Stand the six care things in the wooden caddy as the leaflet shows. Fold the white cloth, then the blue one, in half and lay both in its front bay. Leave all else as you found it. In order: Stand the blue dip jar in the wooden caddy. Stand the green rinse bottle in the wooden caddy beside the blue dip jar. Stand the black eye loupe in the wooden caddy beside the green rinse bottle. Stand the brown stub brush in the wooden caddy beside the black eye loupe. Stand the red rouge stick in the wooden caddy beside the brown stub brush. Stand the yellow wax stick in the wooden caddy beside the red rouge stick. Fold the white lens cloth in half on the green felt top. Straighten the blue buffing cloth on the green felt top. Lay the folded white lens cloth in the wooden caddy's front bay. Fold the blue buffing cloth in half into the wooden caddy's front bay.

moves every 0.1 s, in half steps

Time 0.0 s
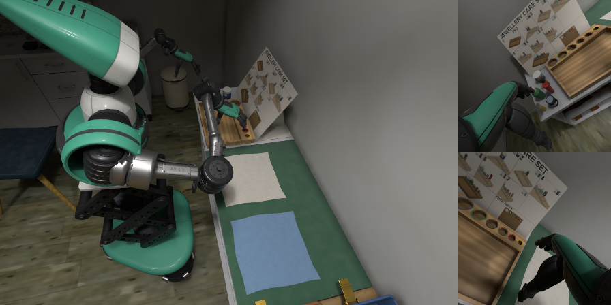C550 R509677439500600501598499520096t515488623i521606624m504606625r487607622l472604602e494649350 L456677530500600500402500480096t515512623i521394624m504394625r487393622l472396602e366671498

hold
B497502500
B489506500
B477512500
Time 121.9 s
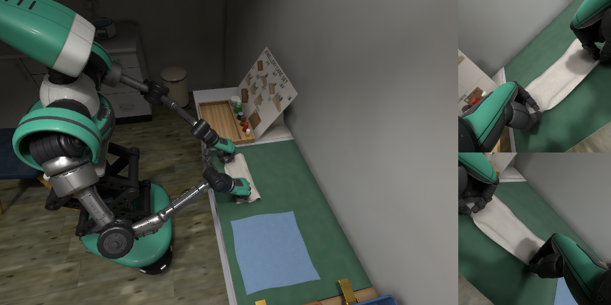C550 R518712371500600500592499538000t514538626i517550625m506544564r490541557l478541552e425678314 L507714415500600500401500489000t516461623i517447624m507455563r490457556l478458551e426670477

R500494503 L501490498
R500486503r500501499 L501482498
R499478504r499501499 L501472496
R499468502 L500462497
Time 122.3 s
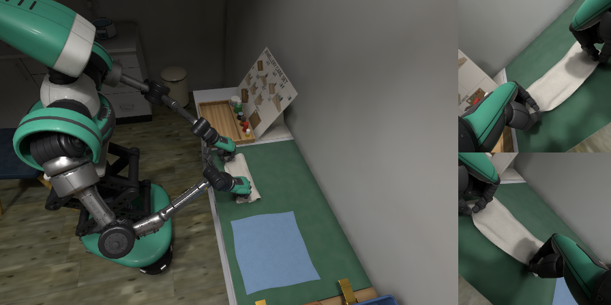C550 R518710371500600500592500538000t514538626i517550625m506545563r490542556l478542551e426677314 L507711415500600500401500489000t516461623i517447624m507455563r490457556l478458551e427670477

R499462502r499501499 L498456499
R500460500 L499454502
R500462500 L500456500t501490497
R500472500r500501500 L500468500
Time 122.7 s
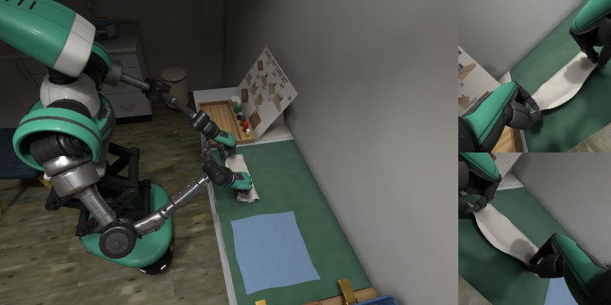C550 R518702371500600500592499538000t514538626i517550625m506545563r489543556l478542551e428676314 L507702415500600500401500489000t515460623i517446624m507455563r490457556l478458551e429667478

hold
Li502509497
L500500500
hold
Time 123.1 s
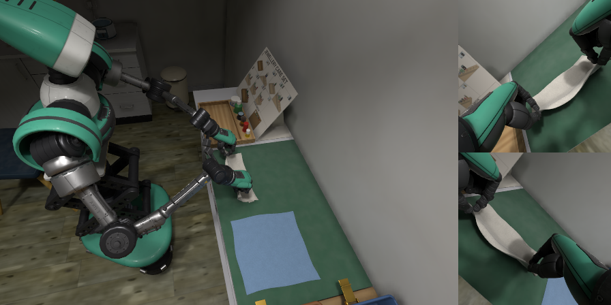C550 R518701371500600500592500538000t514538626i517550625m506545563r490543556l478542551e428675314 L507701415500600500401500489000t516460623i517446624m507455563r490457556l478458551e429667478

Lt501490497
hold
hold
Li501510496
Lt501489496
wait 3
R507478500500502500500 L509478501500502500500
R515456503 L519458504
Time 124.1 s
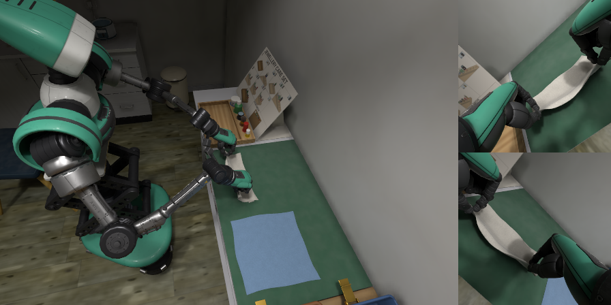C550 R518700371500600500593500538000t514538626i517550625m506545563r490543556l478542551e429675314 L507700415500600500401500489000t516460624i517446625m507455563r490457556l478458551e429666477

R524438505500504500500 L530438507500504500500
R530436507500504500500 L536436508e525458493
R541436507500504500500 L545436510500504500500
R550442509 L552442510
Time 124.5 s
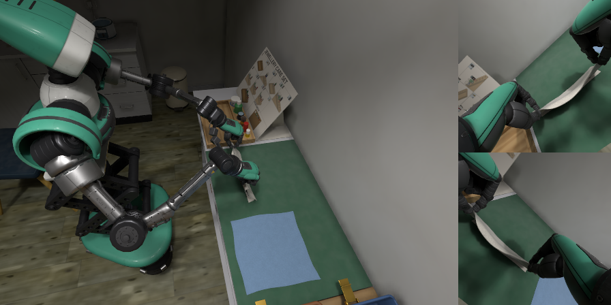C550 R524687372500600500593500536000t514538626i517550625m506545563r490543556l478542551e437671318 L515687416500600500400500492000t516460624i517446625m507455563r490457556l478458551e434658476

R561456511500502500500 L562456513500502500500
R568470514 L570468513501502498500
R573484515 L574482514e520454468
R573492515 L574492514e520444468
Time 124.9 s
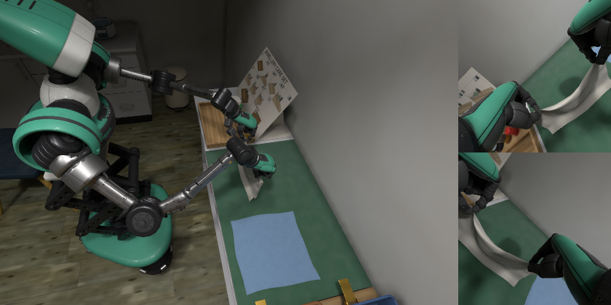C550 R537680375499600500594500535000t514538626i517550625m506545563r490543556l478542551e447665327 L528680419500600500400500493000t516460624i517446625m507455563r490457556l478458551e439650470

R565496512500502497500 L567498513500500500500e518442468
R552500510 L553500511e513450468
R528500505 L531500508
R510498503 L512498504500500497500
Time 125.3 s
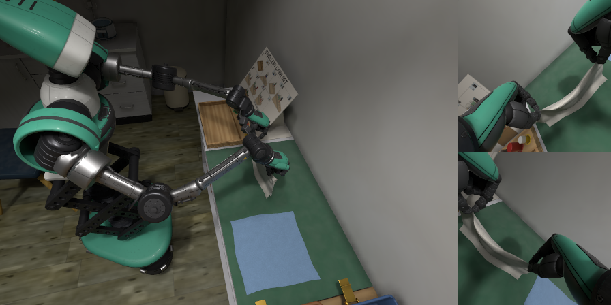C550 R548680377500600500594500534000t514538626i517550625m506545563r490543556l478542551e453661334 L539680422499600500400499493000t516460624i517446625m507455562r490457556l478458551e441640463

hold
hold
hold
hold
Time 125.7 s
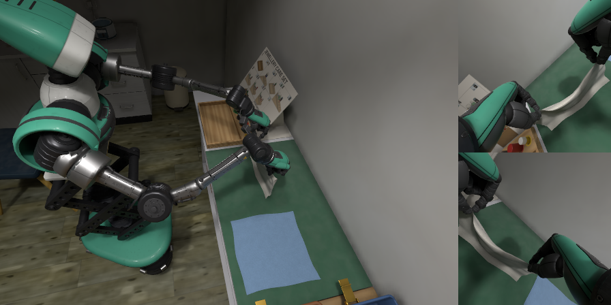C550 R548680378501600500594499534000t514538626i517550625m506545563r490543556l478542551e453661334 L539680422500600500400500493000t516460624i517446625m507455562r490457556l478458551e441640464

hold
hold
hold
hold
